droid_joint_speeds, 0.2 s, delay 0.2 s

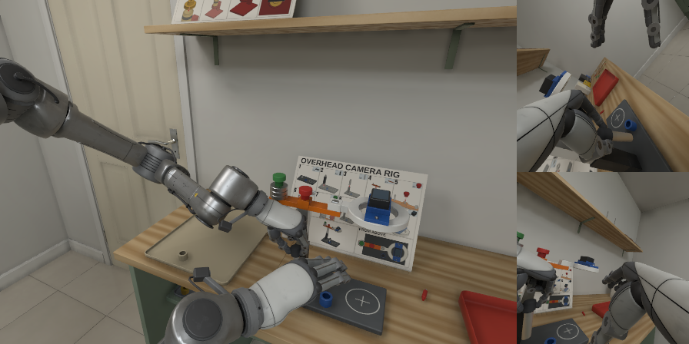R joints 32 17 -49 84 -28 -21 86, 709 78 223, 46 59 -66, 75 14 64, 104, tips 9 -10 133, 25 112 135, 6 113 135, -11 113 131. L joints 30 43 -46 103 8 -60 36, 698 252 165, 29 24 -93, -91 36 -19, 10, tips 15 -32 134, 16 -67 135, 7 -48 68, -11 -47 60. Torso joints 860. Base. Camera 640 -343 624, -5 92 -38, 100 5 -1

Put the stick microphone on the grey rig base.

[0.00, 0.00, 0.00, 0.00, 0.00, 0.00, 0.00, 0.00, 0.000, 0.000, 0.000, 0.000, 0.000, 0.000, 0.000, 0.000, 0.000, 0.000, 0.000, 0.000, 0.37, -0.24, -0.19, -0.65, 0.34, 0.09, -0.38, 1.00, 0.000, 0.000, 0.000, 0.000, 0.000, 0.000, 0.000, 0.000, 0.000, 0.000, 0.000, 0.000, 0.000, 0.000, 0.000, 0.00]
